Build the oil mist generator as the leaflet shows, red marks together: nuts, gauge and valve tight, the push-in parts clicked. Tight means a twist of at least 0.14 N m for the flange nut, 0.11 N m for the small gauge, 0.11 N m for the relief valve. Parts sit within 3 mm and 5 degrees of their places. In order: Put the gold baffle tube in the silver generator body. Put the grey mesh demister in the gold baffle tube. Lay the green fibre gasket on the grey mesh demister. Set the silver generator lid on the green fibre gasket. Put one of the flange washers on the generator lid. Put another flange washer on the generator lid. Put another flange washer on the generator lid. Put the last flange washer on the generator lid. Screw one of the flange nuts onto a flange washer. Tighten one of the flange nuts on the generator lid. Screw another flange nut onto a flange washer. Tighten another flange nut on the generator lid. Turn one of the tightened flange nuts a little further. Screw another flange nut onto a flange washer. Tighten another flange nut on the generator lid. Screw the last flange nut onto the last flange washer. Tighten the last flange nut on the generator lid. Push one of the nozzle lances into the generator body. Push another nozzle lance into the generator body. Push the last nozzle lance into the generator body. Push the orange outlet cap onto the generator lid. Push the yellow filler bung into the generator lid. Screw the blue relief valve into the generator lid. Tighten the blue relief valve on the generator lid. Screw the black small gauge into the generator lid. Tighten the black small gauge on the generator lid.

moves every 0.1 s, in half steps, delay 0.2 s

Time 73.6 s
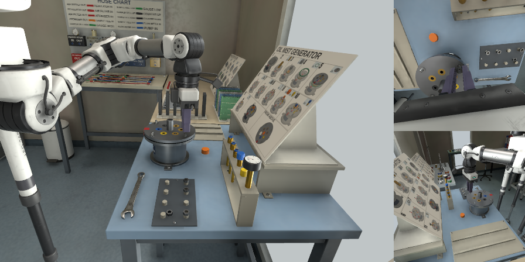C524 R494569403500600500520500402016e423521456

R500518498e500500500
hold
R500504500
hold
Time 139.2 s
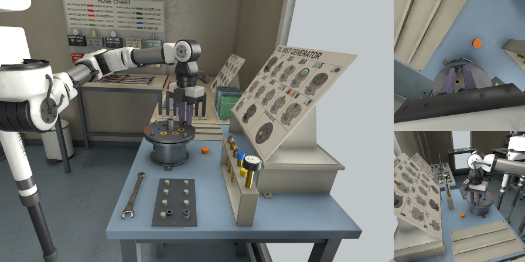C524 R492573427500600500582499442022e411532460

hold
hold
R500486500e496486498
R498470500500494500500e488454492
R492448494500464500500e483426483
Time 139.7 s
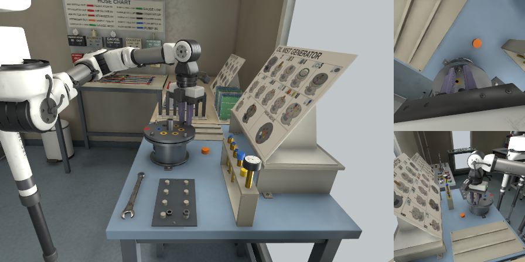C524 R492573427500600500582500442020e411532460

R486438486500428500500e483426479
R481450479500404500500e483446483
R477472475498396500500e476456485
R471488469498392500500e474464487
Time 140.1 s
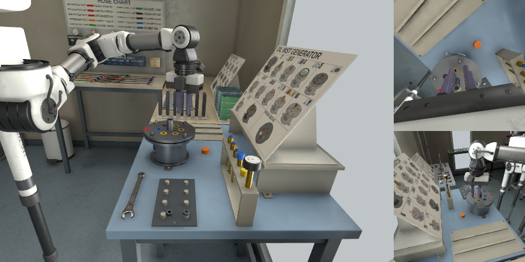C524 R490562425501600500597499474020e409520457

R465498463498392500500e480490495
R463502459500392500500e482498499
R461506459498390500500e482500499
R461506457498390500500e486506502
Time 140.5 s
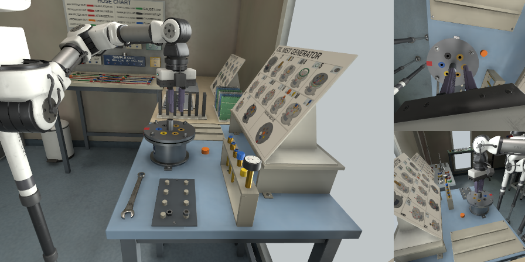C524 R484560418501600500587500549020e404513455

R461504457498390500500e486502500
R461506459500390502500e486494498
R463508459498390502500e490500500
R469516465498394500500e496516506
